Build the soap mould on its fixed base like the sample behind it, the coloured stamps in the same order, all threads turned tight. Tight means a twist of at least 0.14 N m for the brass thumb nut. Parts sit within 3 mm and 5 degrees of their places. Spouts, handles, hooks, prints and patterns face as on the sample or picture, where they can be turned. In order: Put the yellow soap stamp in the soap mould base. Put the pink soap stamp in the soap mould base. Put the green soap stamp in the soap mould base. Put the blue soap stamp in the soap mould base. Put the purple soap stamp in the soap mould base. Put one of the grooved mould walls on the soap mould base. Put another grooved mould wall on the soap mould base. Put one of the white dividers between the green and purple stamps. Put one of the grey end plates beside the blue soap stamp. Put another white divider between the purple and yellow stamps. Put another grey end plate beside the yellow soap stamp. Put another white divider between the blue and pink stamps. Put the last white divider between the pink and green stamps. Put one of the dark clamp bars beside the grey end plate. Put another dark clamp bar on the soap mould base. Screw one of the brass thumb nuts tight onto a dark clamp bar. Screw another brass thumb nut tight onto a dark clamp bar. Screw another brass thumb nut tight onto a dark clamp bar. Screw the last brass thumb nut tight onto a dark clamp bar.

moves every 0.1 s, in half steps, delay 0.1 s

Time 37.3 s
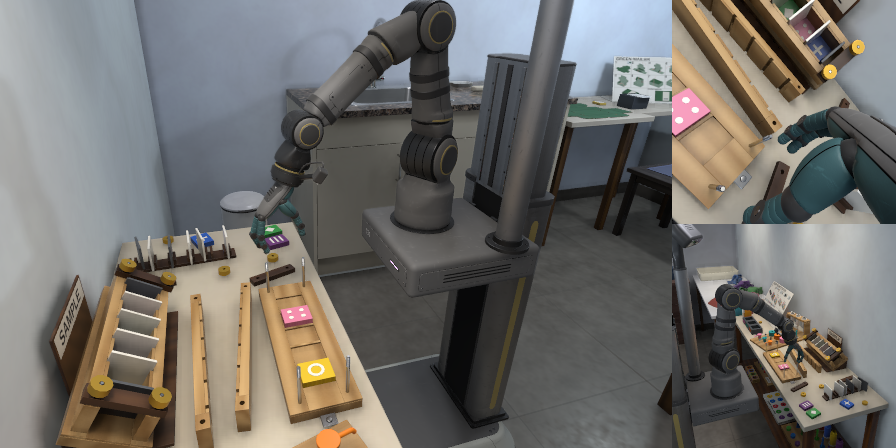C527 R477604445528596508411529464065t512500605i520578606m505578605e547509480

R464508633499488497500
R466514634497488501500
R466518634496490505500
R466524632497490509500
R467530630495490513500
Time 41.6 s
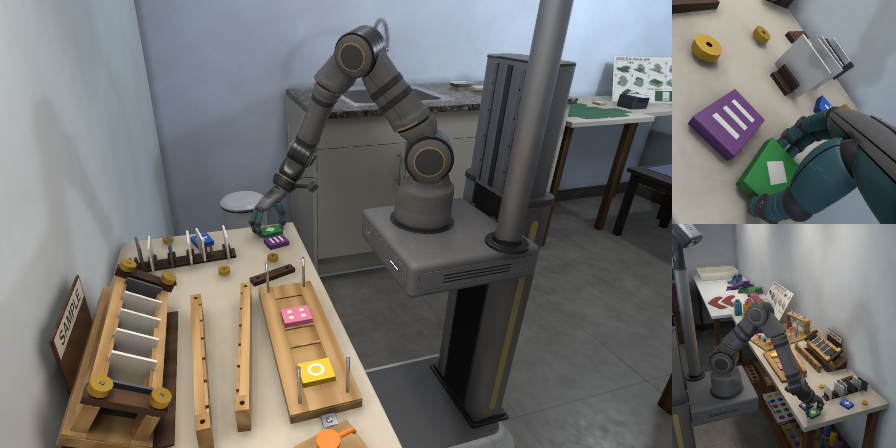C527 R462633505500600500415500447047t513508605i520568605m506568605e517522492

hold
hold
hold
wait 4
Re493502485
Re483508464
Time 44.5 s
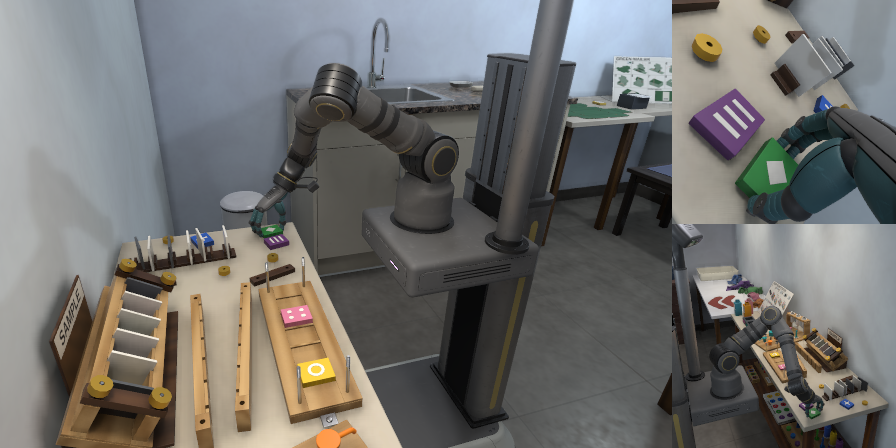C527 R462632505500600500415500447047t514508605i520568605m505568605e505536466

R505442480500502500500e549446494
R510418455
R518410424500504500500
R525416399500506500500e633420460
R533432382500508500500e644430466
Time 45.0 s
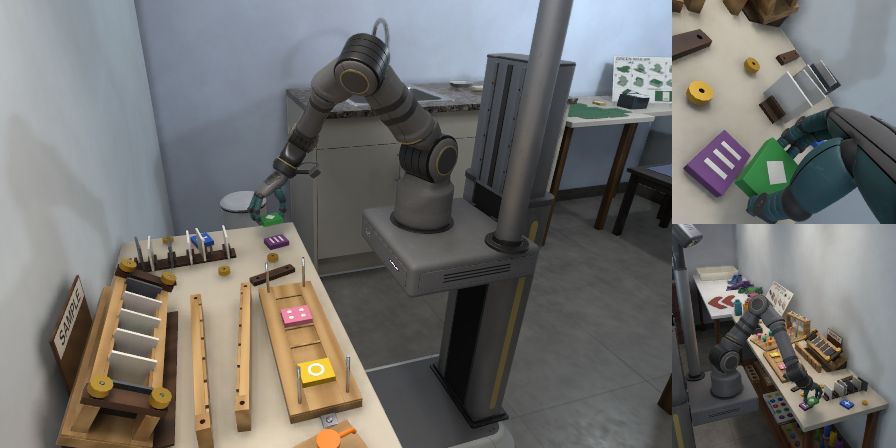C527 R464617495499600501414500449047t514508605i520568605m505568605e522522462

R534446372500508500500e645448468
R536458367498508499500e637472459
R536466362499508497500e629500440
R536472360498508499500
R537476358500506500500
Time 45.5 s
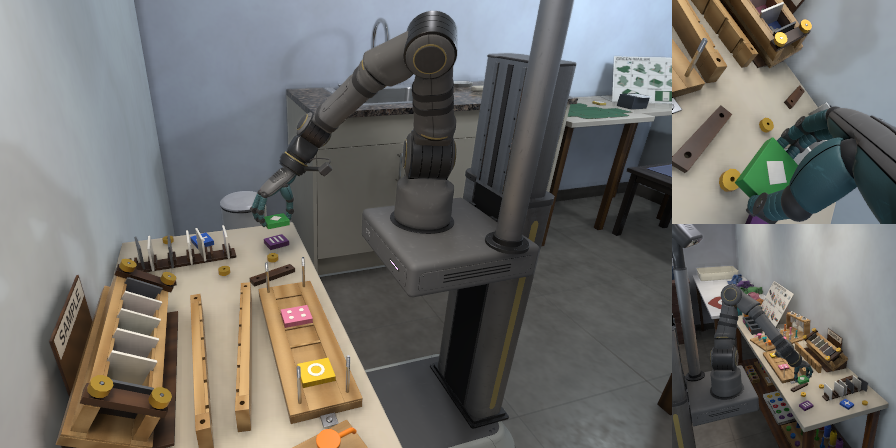C527 R472608468500600501411500455047t514508605i520568605m505568605e550517451

R537480358500506500500
R537484358500506500500
R537492358498508499500
R537498358498508499500e587542482
R537504358498508499500
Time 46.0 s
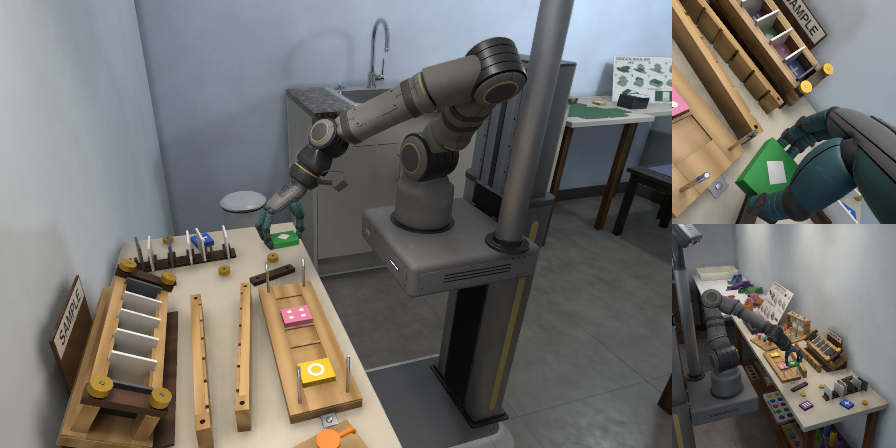C527 R480605438500600502408500460047t514508605i520568605m505568605e573527441

R536508360498508499500
R536518362498508499500
R535530364500510500500
R531550377e532574463
R527574399498506499500
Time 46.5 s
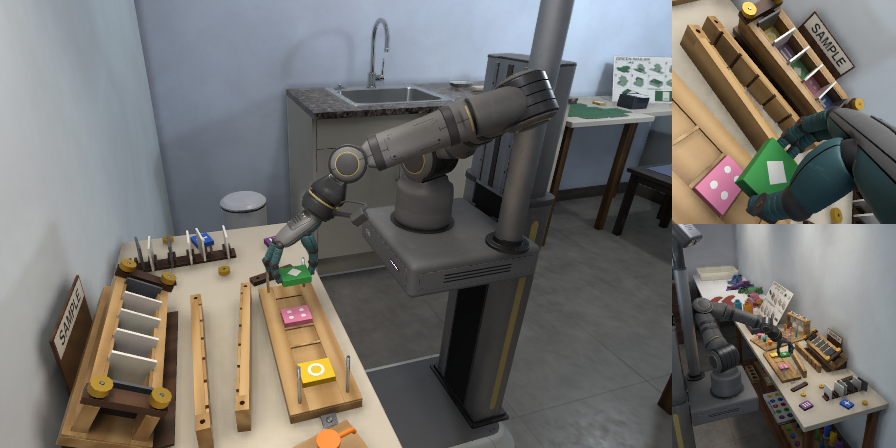C527 R487610410500600502406500465047t514508605i520568605m505568605e584539435

R518586432498504499500
R508580465
R502558488
R500532500
R499512502
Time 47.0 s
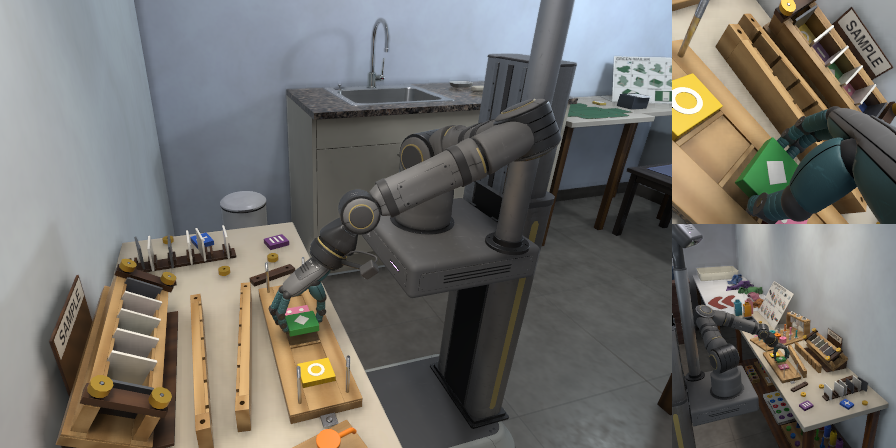C527 R490624401500600502406500467047t514508605i520568605m505568605e583547430

hold
hold
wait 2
R497508501500502500500
R497516501
R497520501e499516491
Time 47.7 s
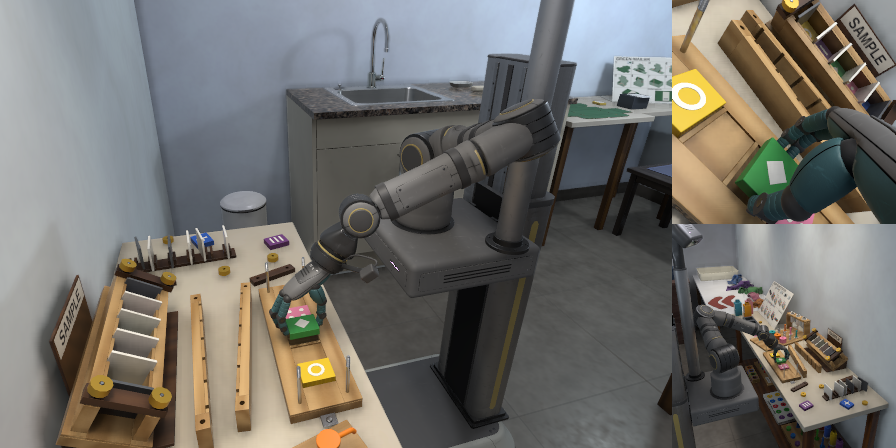C527 R490626401500600502405500468047t514508605i520568605m505568605e583547430

R497516501e501516492
R497512501e500510494
R499508502e499504497
Re498500499
R499502502
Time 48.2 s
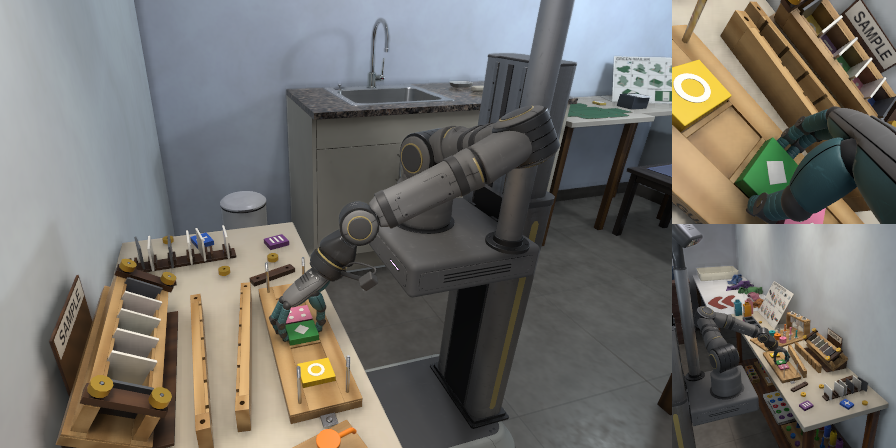C527 R490628401500600502405500468047t514508605i520568605m505568605e583549429

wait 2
Rt500509499i500496499m500496499
Rt501500500i500500501m500499500
Rt500499500i500501500m500501500
Rt500499500i500502500m500502500
Rt500499500i500503500m500503500
Rt500498500i500504500m500503500
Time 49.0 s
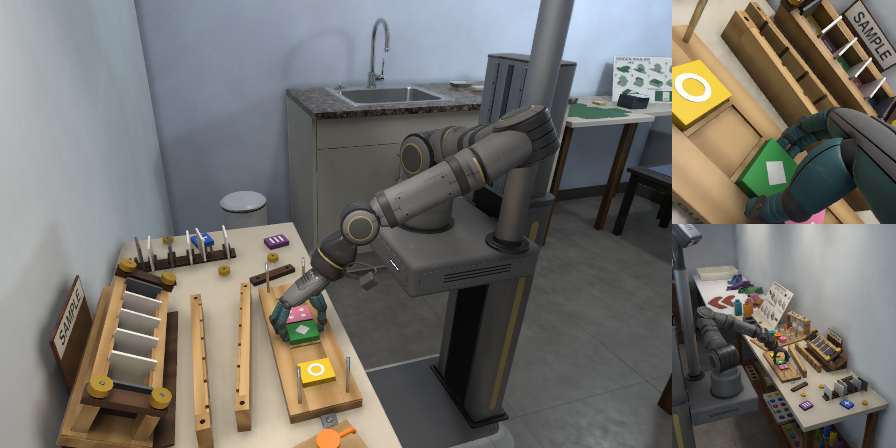C527 R490628401499600502405500468051t514506605i520569605m505569605e583549429

Rt499494500i500508500m500508500
Rt499496500i500509500m500509500
Rt499498500i500508500m500509500
R497500501i500505500
Ri499500500
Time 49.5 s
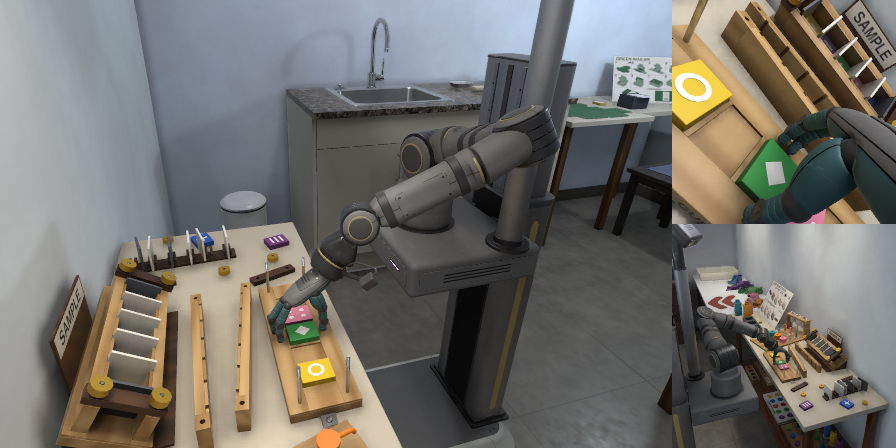C527 R490628401499600502405500468064t513502605i520579605m505578605e583549429

R497498501i500498500
Ri500497500
Rm500500501
Rm500497500
hold
Rm500496500
Rm500498500
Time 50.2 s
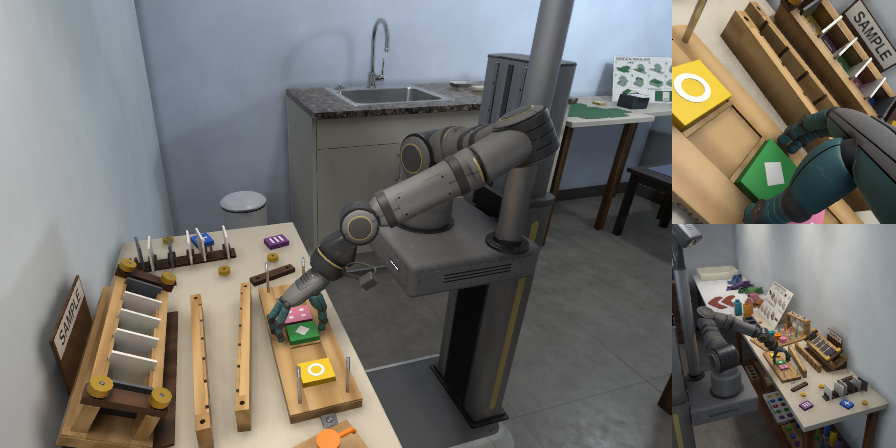C527 R490628401500600502405500468062t513502605i520577605m505576605e583549429

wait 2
R497480501t500498500i500502500m500503500
R496460505
R484434522500508500500
R467422546500518500500m500501500
R445426572500528500500e490492499
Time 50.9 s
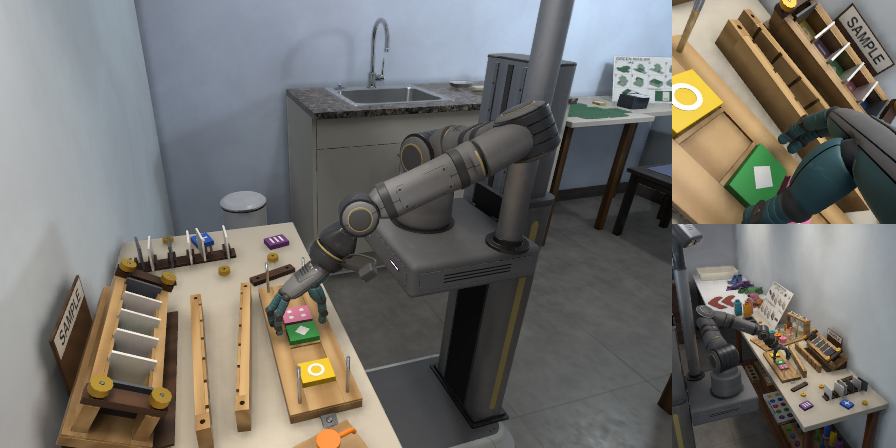C527 R489621402500600502405500470065t513500605i520578605m505579605e583546431

R433438589500536500500
R424452601500540500500
R420462606499542502500
R419472609499542502500e435506475
R417480611499544502500e429512473
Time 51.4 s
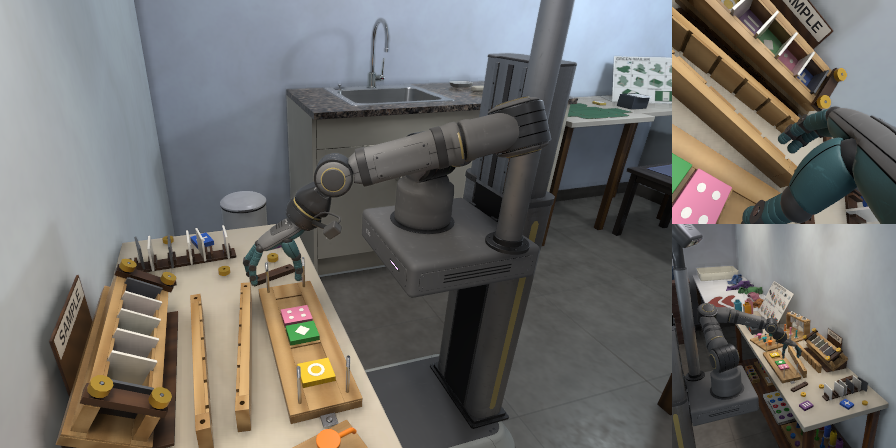C527 R474610421500600501400500495066t513500605i520578605m505579605e575545428

R417486611500544500500e421514472
R417488611500544500500e411514477
R418492611500544500500e405516481
R417496611499544502500e401520486
R418502611499544502500
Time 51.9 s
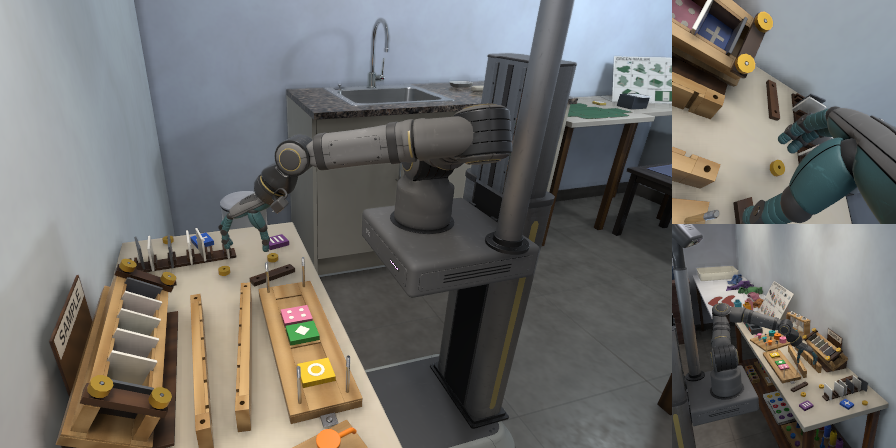C527 R457607444500600501404500527066t513500605i520578605m505579605e556548423

R417504611499544502500
R418508611500544500500
R418512611500542500500e384540516
R418518611500542500500e385544525
R419524609499542502500
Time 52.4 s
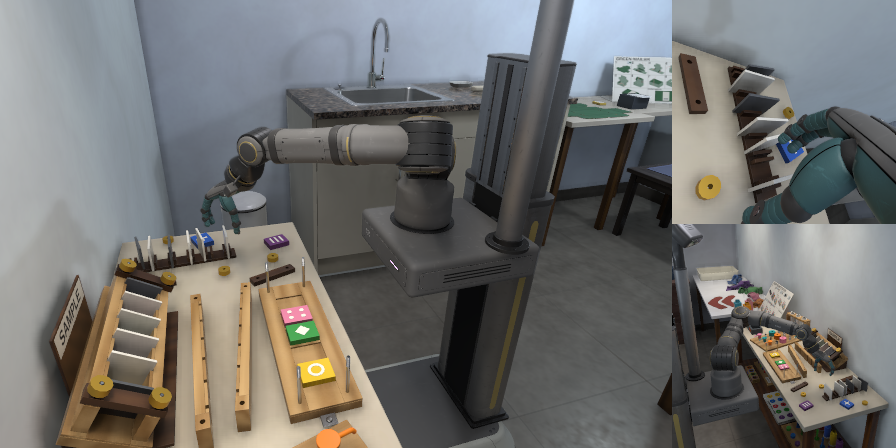C527 R440608467500600500417500556066t513500605i520578605m505579605e532554425

R420532607499542502500
R424540602499542502500
R431556592500538500500
R443570577500530500500e424560554
R463572551499520502500e451558536
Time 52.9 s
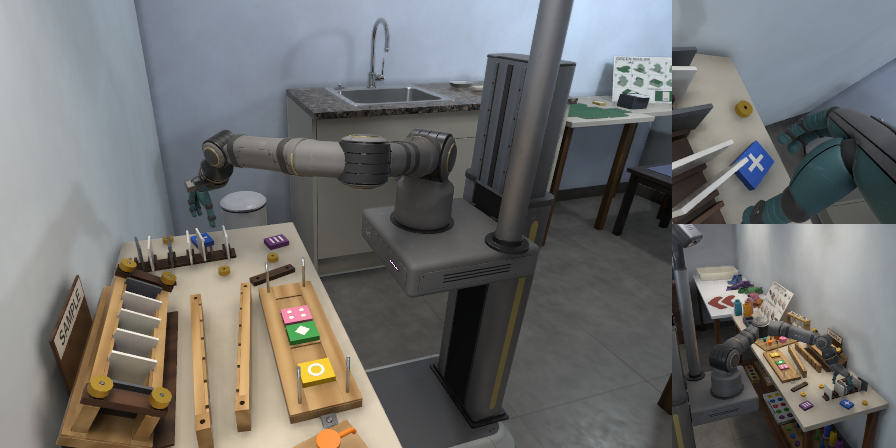C527 R424617488501600500437500578066t513500605i520578605m505579605e511565436

R482562528e474542520
R495540509
hold
hold
hold
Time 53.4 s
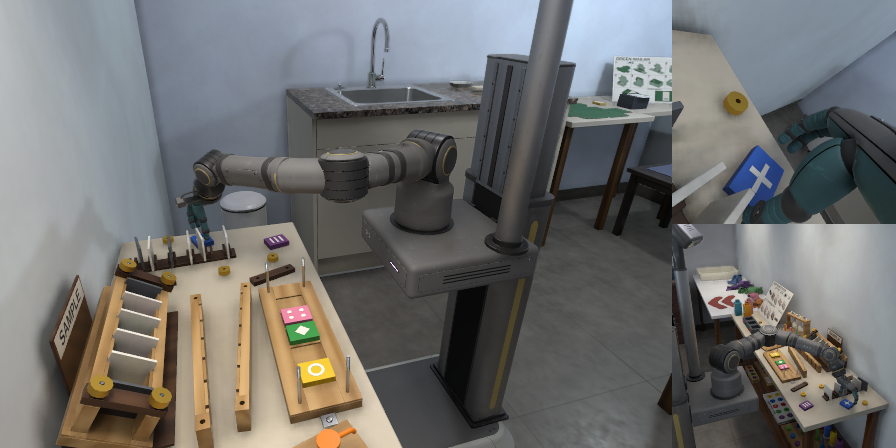C527 R420627492500600500442500582066t513500605i520578605m505579605e508570438

hold
R500514500501500498500t500505500i500495500m500495500
R500528500
R499534502i500495500m500495500
R499530502t500504500i500495500m500495500
R499518502t500504500i500495500m500495500
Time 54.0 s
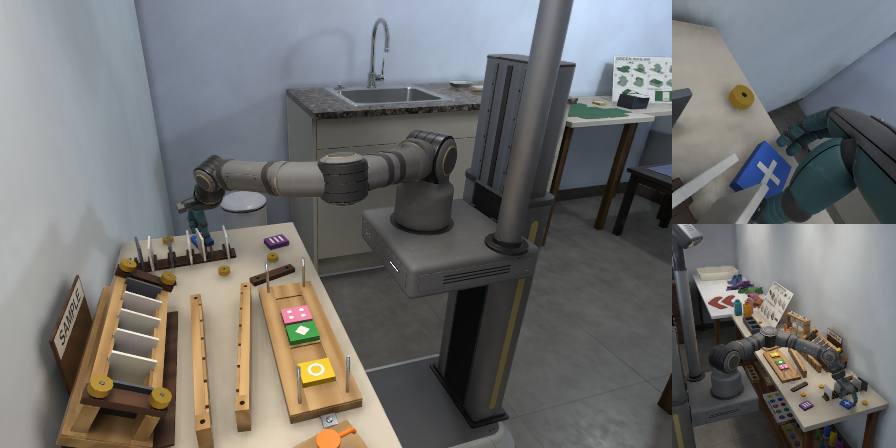C527 R421631492500600500442500582056t513504605i520573605m505574605e507572439

R500510500t500504500i500495500m500495500
Rt500504500i500495500m500495500
Rt500499500i500499500m500498500
Rt500506500i500497500m500498500
Rt500513499i499495500m500495499
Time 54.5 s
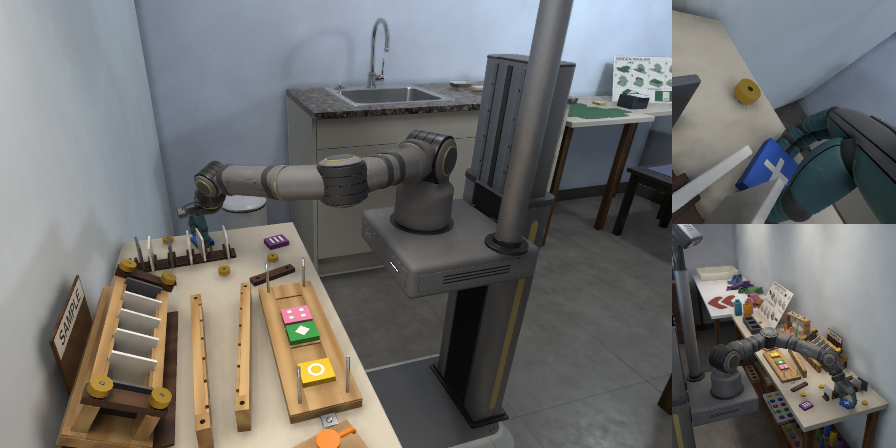C527 R421633492500600500442500582048t513508605i520569605m505569605e507573439

Rt501518498i499492499m500493498
R499500502
Rt501518498i499490499m500491498
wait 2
Rt502517498
hold
Rt501518498i500491499
Rm500492499
Rt500518498
hold
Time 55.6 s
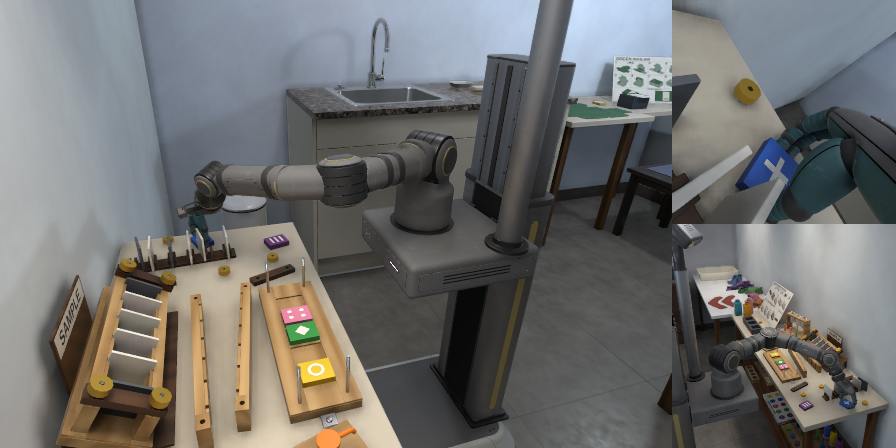C527 R420633492500600500442500582047t513509605i520568605m506568605e507573439

hold
hold
hold
R500480500
R500456500
R499418502
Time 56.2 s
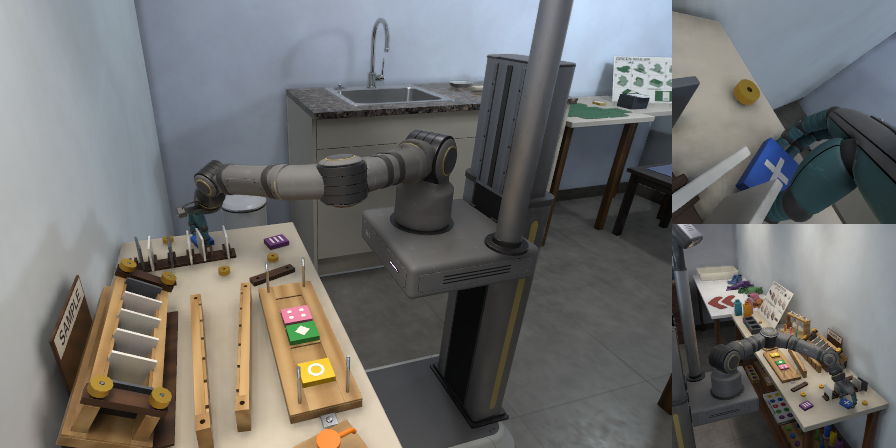C527 R420630492500600500442500582047t512509605i521568605m506568605e508572438

R499390502e507456498
R499370502
R504368495500496500500
R524394473500486500500
R548426447500472500500
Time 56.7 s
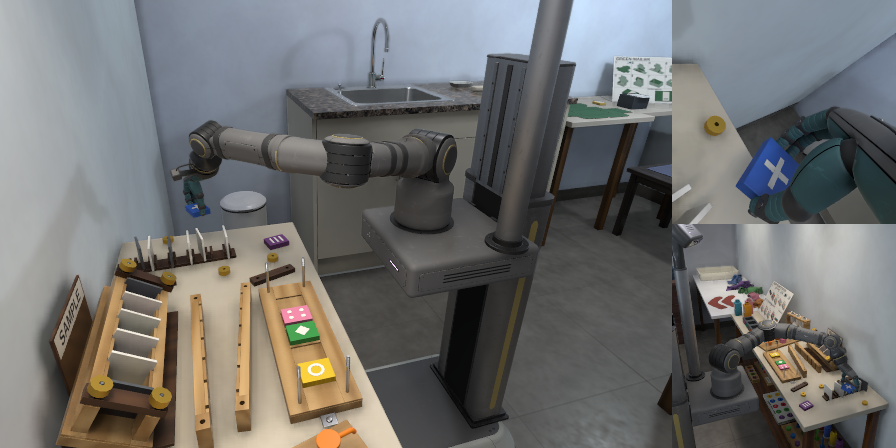C527 R421606491500600500440500580047t512509605i521568605m506568605e510560438

R569460425500462500500e588452442
R579480413500454500500e603456441
R585494409501452498500
R585498409501452498500
R586500407501452498500
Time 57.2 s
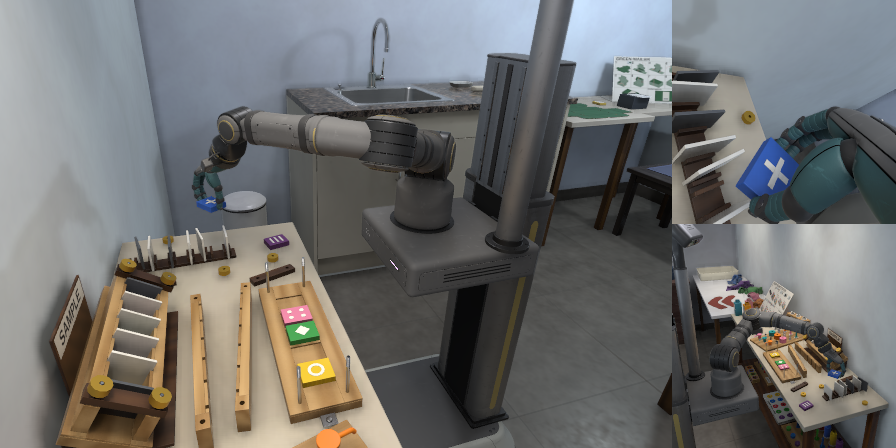C527 R437601474500600500418499558047t512509605i521568605m506568605e531550427

R586502407501452498500
R586504407501452498500e614460496
R585504409498452499500e611466503
R585506409498452499500
R583506408498452499500
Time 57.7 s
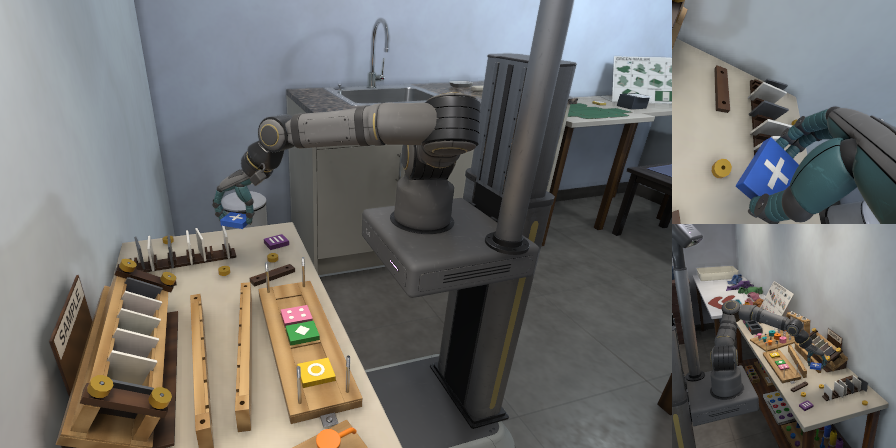C527 R455601454499600500403499526047t512509605i521568605m506568605e555542426

R584508407501452498500
R584508407501452498500
R586510407501452498500e587480535
R583516408499452497500e578484536
R579528415499454497500e565486533
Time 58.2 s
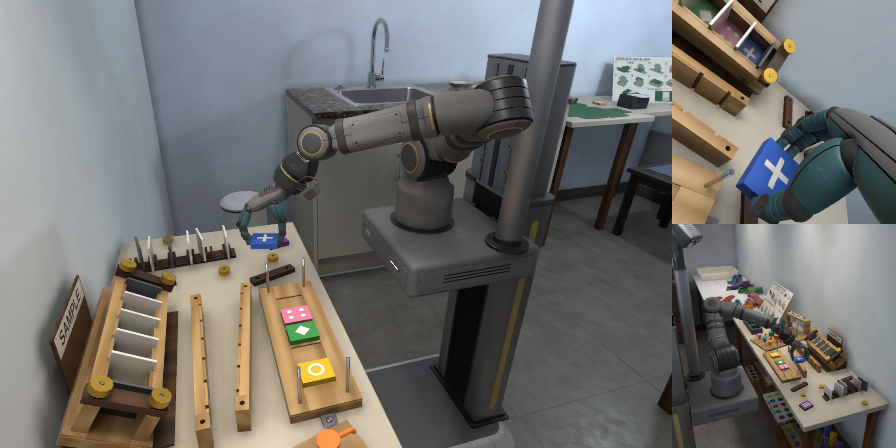C527 R473603434499600501400500491047t512509605i521568605m506568605e575537432

R569546425498458499500
R548576449498472499500
R524600474e480500491
R506598494e466514475
R500578500
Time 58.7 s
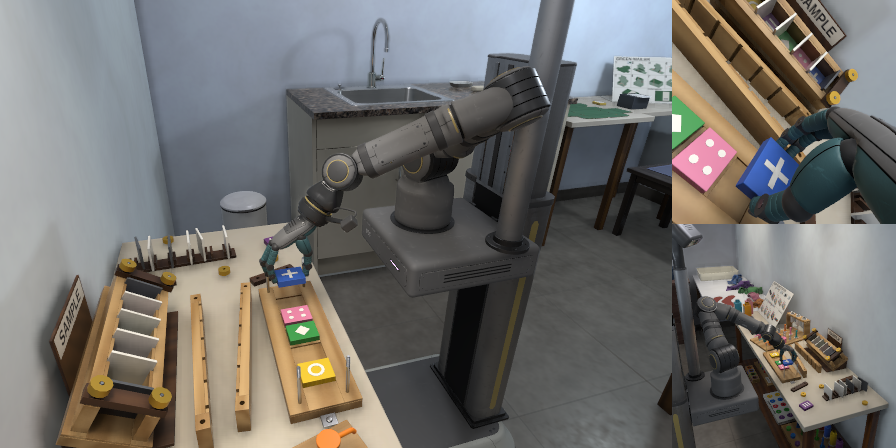C527 R483619424500600500404500473047t512509605i521568605m506568605e577536434

R499546502
R499520502500500500500
hold
R497500501
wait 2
R497508501
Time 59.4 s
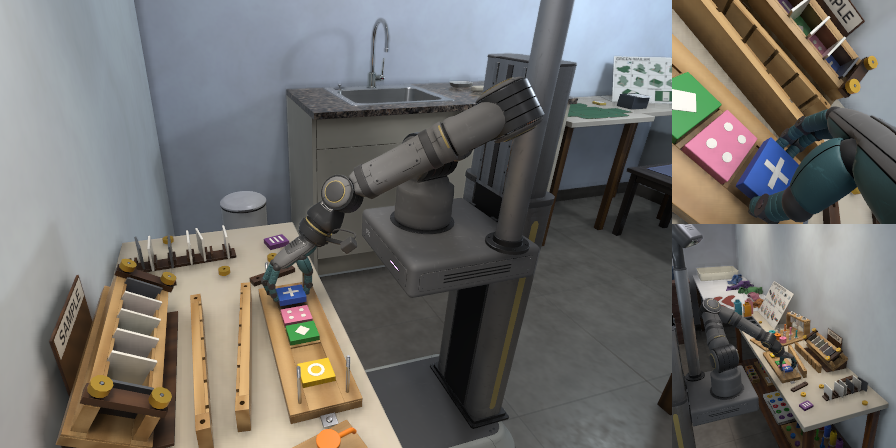C527 R483625424500600500404500473047t512509605i521568605m506568605e575538431

R497514501503502499500
R497518501
R497516501
R497512501
R497510501
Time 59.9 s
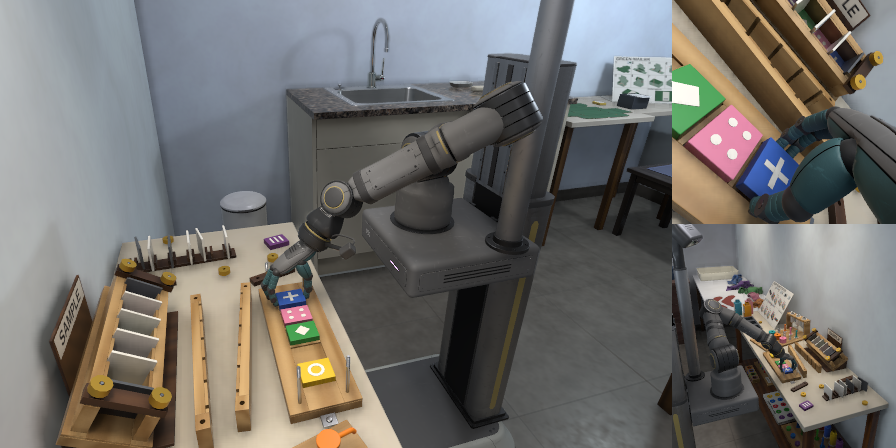C527 R483628424500600501404501474047t512509605i521568605m506568605e574540430

hold
hold
R499502502
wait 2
Rt501509500i500496500m500496500
Rt500499500i500499500m500499500
Ri500501500m500501500
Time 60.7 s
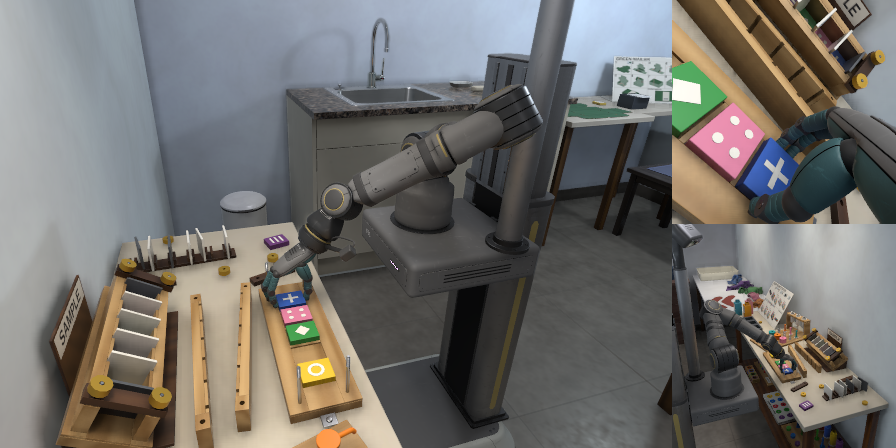C527 R483628424500600501404500473048t512507605i521568605m506568605e574541429

Rt500499500i500502500m500502500
Rt500499500i500503500m500503500
Rt500498500i500504500m500504500
Rt500495500i500509500m500508500
Rt500497500i499510500m500509500
Ri499509500m499508500
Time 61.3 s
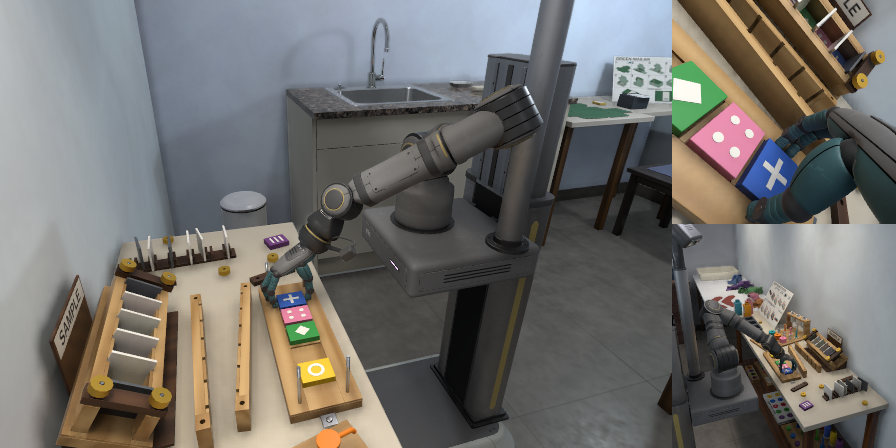C527 R483628424500600501404500473058t512503605i521573605m506573605e574541429

Ri499505500
R497500501i500499500
R497498501i500497500
Rm500502501
Ri500498500m500501501
Rm500498500
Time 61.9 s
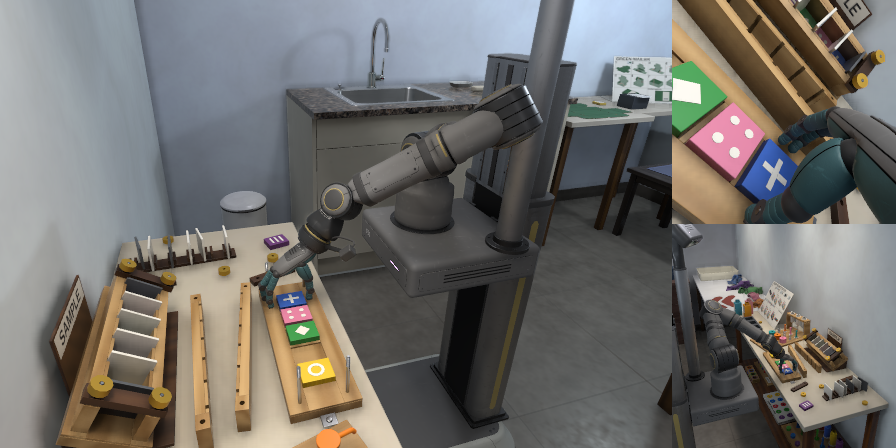C527 R483628424500600501404500474063t512502605i520576605m505579605e574541430

Rm500497500
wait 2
R499480502t501498500i500502500m501501500
R499460502
R499426502e516454538
R498404506t500499500m500501500e528458542
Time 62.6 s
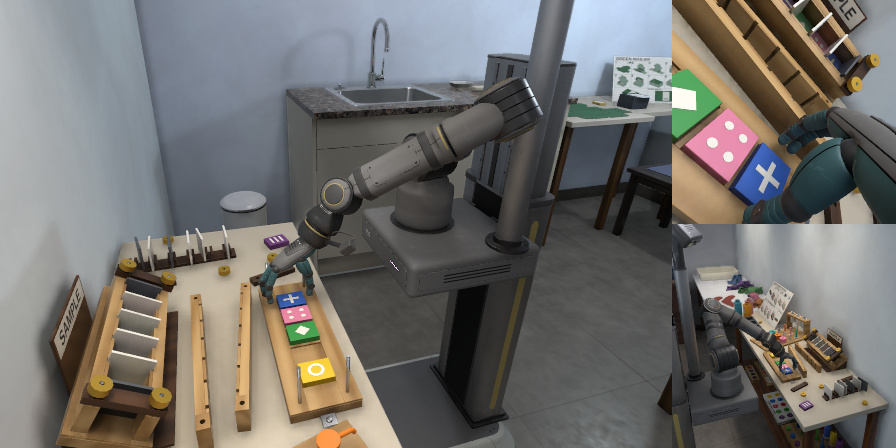C527 R483623424500600501404501473065t513500605i520578605m506578605e575537433

R495396520500498500500e530466540
R490406539500496500500
R483440572500492500500
R477476602500488500500
R472504622500486500500
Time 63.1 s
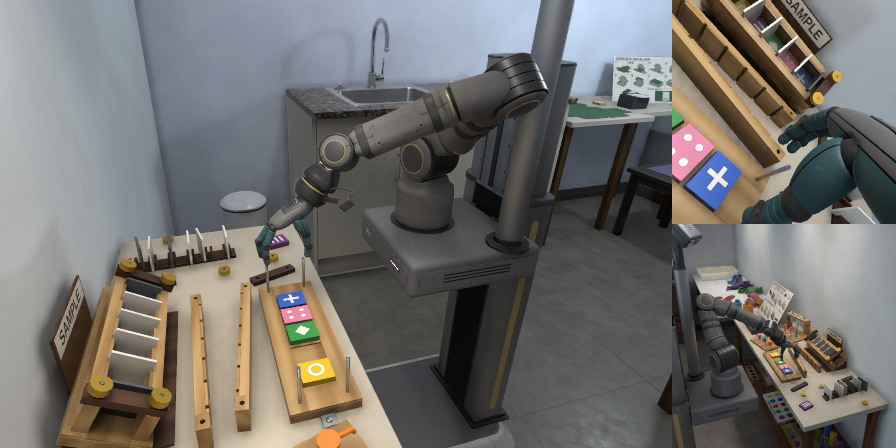C527 R481606434500600501405500470066t513500605i520578605m506579605e576527441

R469516629500486500500
R471522630500486500500e400446550
R471526630500486500500e392456553
R472532628500484500500
R470534627500484500500
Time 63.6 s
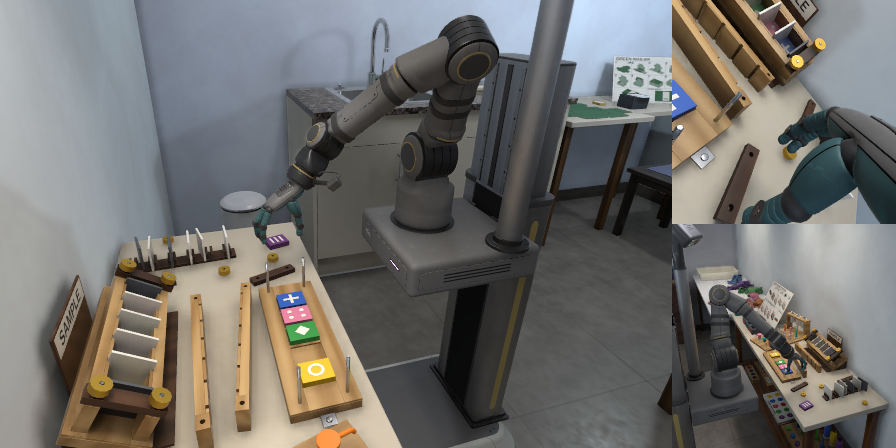C527 R475611460501600500408501460066t513500605i520578605m506579605e555516453

R471534624499484502500e385492557
R470536621501486503500e380516528
R474546616502488501500e373540506
R477554608500488500500e366554506
R483556585
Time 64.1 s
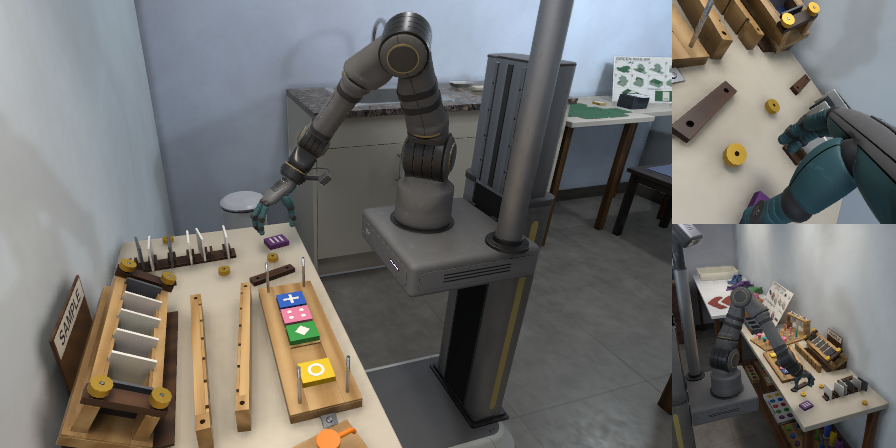C527 R469620484500600500413500450066t513500605i520578605m506579605e529519459

R490552558
R496536530500498500500
hold
hold
hold
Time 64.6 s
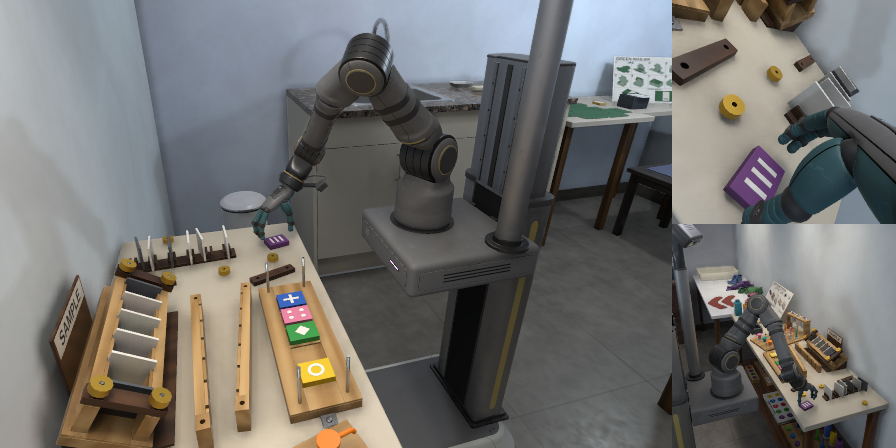C527 R468627492500600500415500448066t513500605i520578605m506579605e518525461

hold
R499512502t500505500i500495500m500495500
R499526502503502499500
R499534502i500495500m500495500
R498530499t500504500i500495500m500495500
R500520500t500504500i500495500m500495500
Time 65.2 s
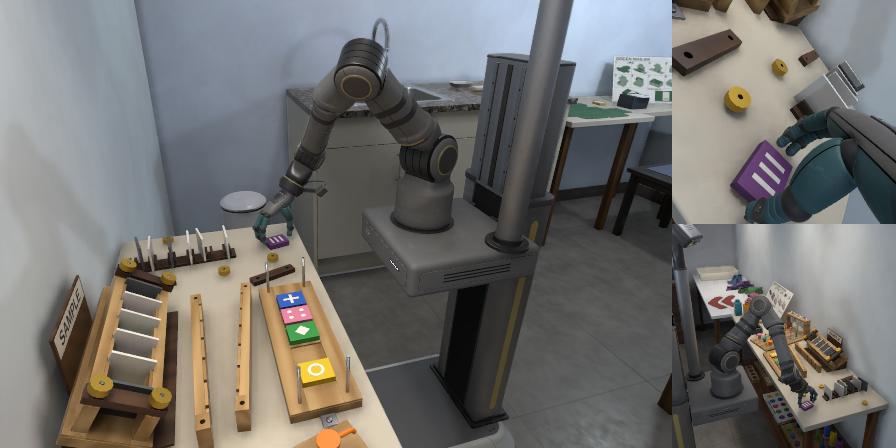C527 R468631492500600501414501449055t513505605i520572605m506573605e515528460

Rt500504500i500495500m500495500
Rt500504500i500495500m500495500
Rt500499500i501500500m500499500
R499500502t500506500i500497500m500498500
Rt500513499i500495500m500495499
Rt501518498i499492499m500492498
hold
Rt501517498i499490499m499491498
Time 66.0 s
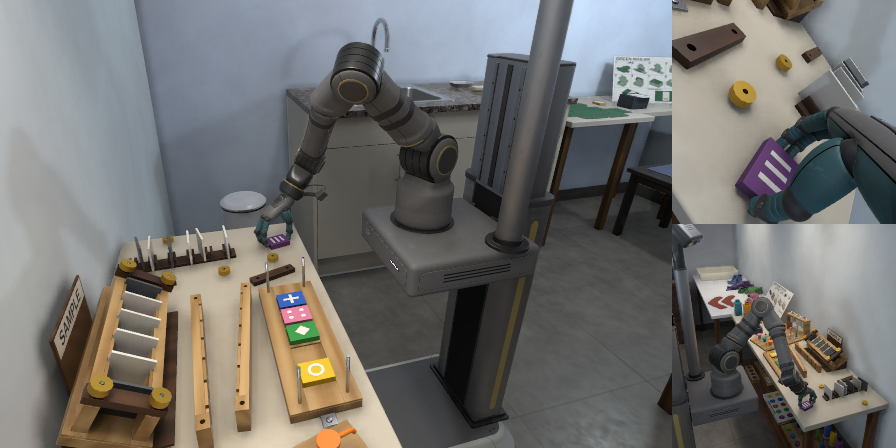C527 R468632492500600501414501449047t513509605i520568605m506569605e514529460

hold
Rt502517498
hold
hold
Rt501517498
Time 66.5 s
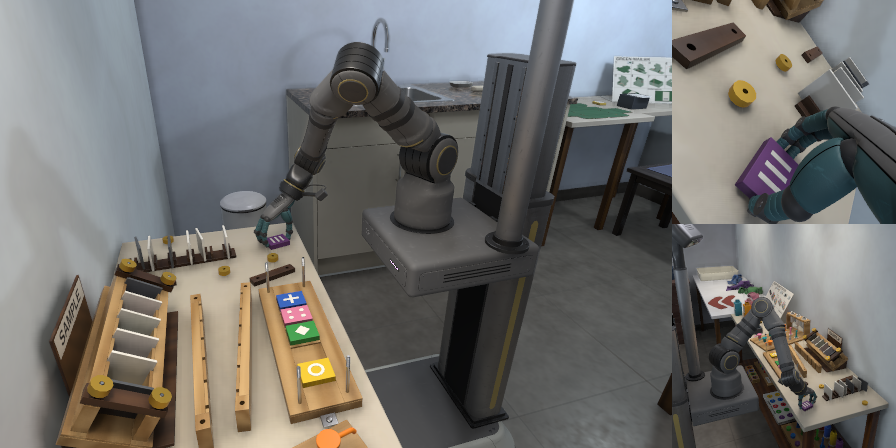C527 R468632492500600501414501449047t513509605i520568605m505568605e514529460

Rt500518498
hold
hold
hold
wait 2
R500480500
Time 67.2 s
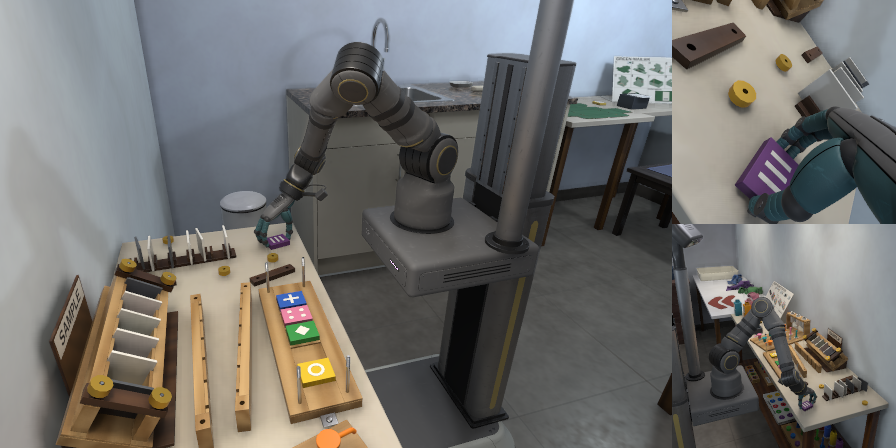C527 R468632492500600501414501449047t513509605i520568605m505568605e514529460

R499456496
R504426478
R510410455500502500500e606432499
R518416432500506500500
R522430414e634436524
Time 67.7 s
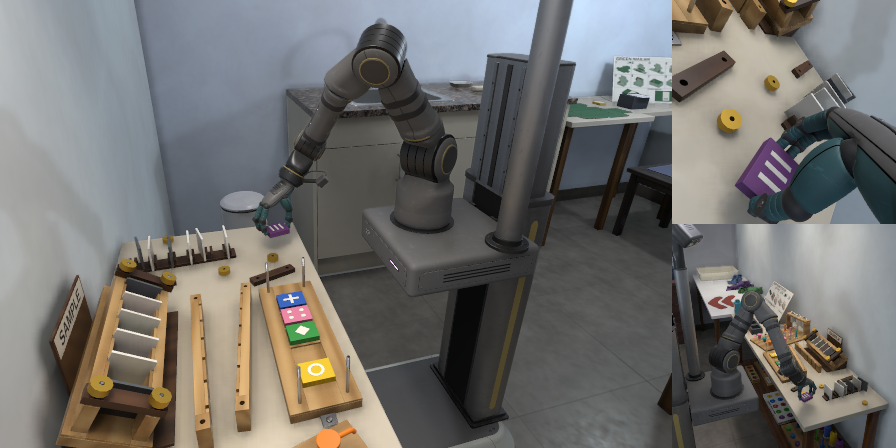C527 R469619486500600502414501449047t513509605i520568605m505568605e529518460

R525448405498508499500e626448540
R525462399498508499500
R527470393499508497500
R529472383498506499500
R530472373500506500500
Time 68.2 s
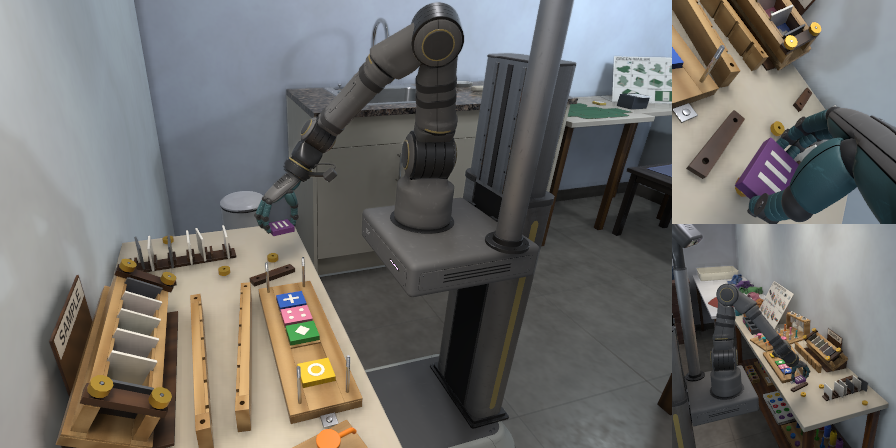C527 R474610465501600501411501455047t513509605i520568605m505568605e552513458

R533478365499508502500
R534482361500508500500
R534488361498510499500
R533494363498510499500
R533500363498510499500
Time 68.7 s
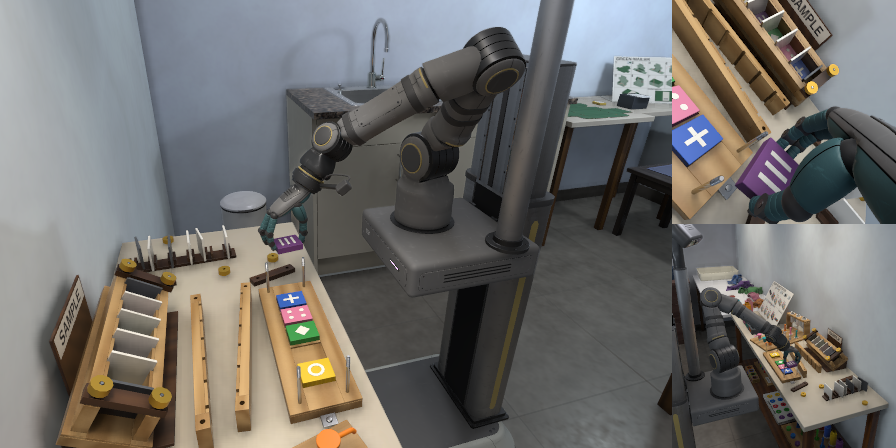C527 R481607437500600502408501461047t513509605i520568605m505568605e573524445

R533504363498510499500
R531510363498510499500
R533516365498510499500e540562465
R532526367498510499500e528560468
R531536371498510499500e521564465
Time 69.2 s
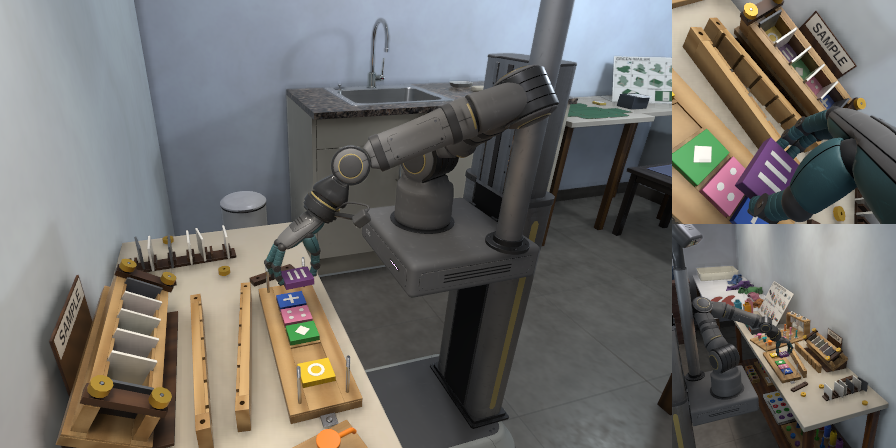C527 R489609408501600502406501467047t513509605i520568605m505568605e584537437

R528556385498508499500e512572460
R524570402498506499500e506574460
R516572436
R507564468498502499500
R501540490
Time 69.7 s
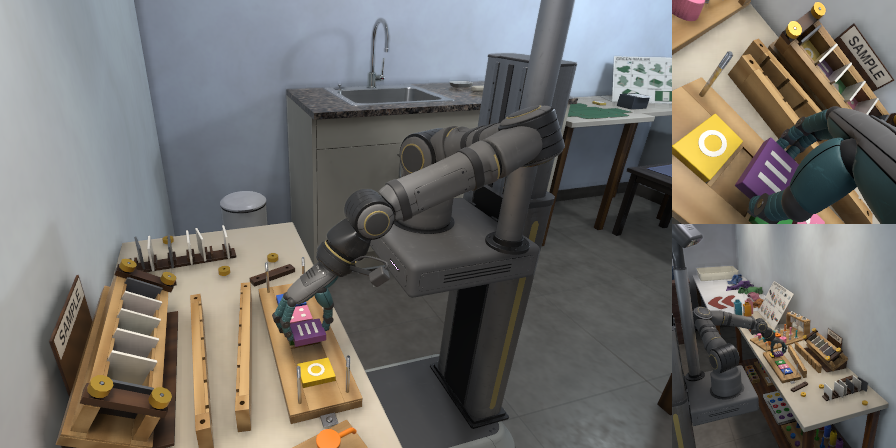C527 R493622390501600501404501471047t513509605i520568605m505568605e585550430

R498520499
hold
hold
hold
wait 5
R497508503498502499500
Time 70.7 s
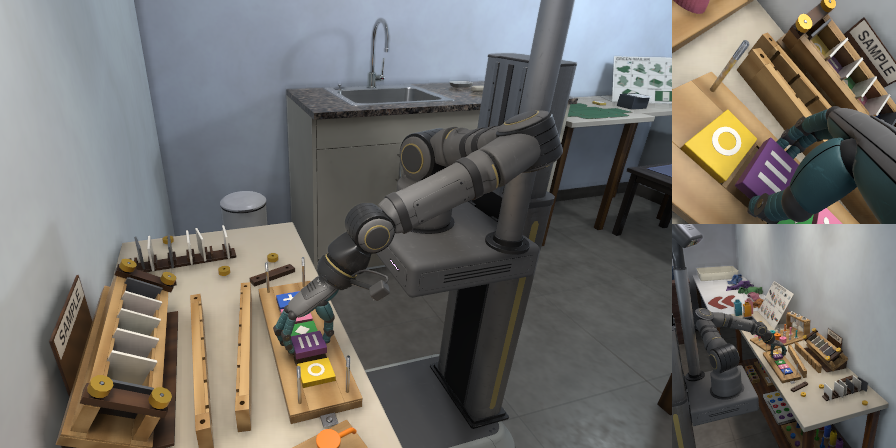C527 R493625389501600501404501471047t513509605i520568605m505568605e585551429

R499516504498504499500
R499518504
R499516504
R497512501
R497510501
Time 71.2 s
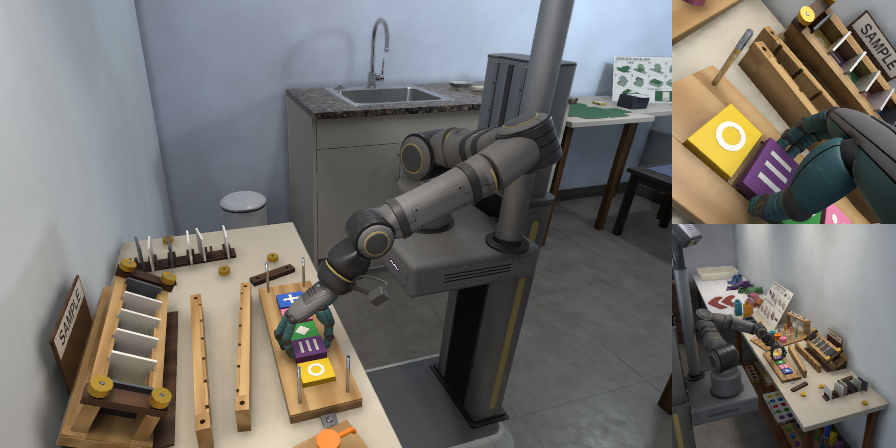C527 R493628390501600500404501473047t513509605i520568605m505568605e584552428

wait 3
Rt501514499i499493500m500494499
Rt500505500i500498500m500498500
Rt500499500i500501500m500501500
Rt500499500m500501500
Rt500498500i500502500m500502500
Rt500498500i500503500m500503500
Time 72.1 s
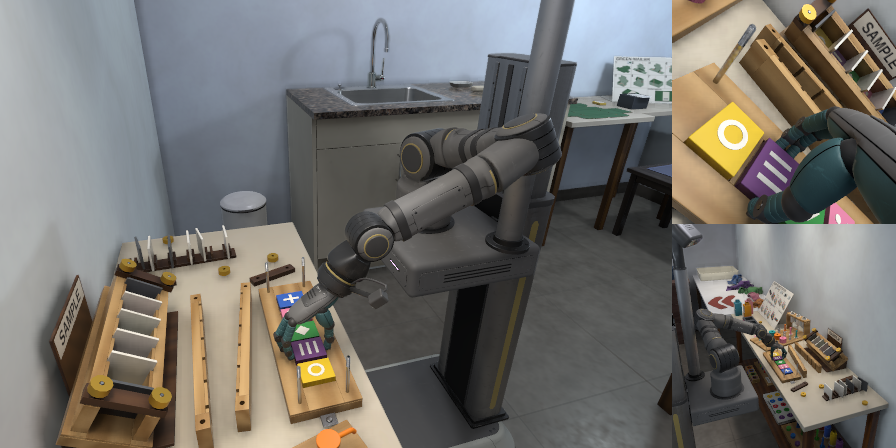C527 R493628390501600500404501473050t513506605i520569605m505569605e584552428

Rt500495500i500507500m500507500
Ri500509500m500508500
R497500501t500498500i500509500m500507501
Rm500505501
Ri500501500
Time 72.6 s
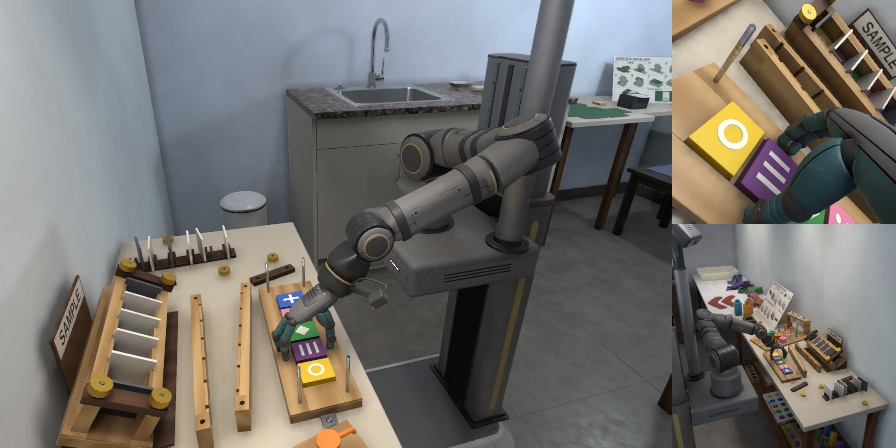C527 R493628390501600500404501473063t513502605i520579605m505577605e584552428

Ri500498500m500503500
R497498501i500497500
hold
hold
Rm500498500
Rm500497500
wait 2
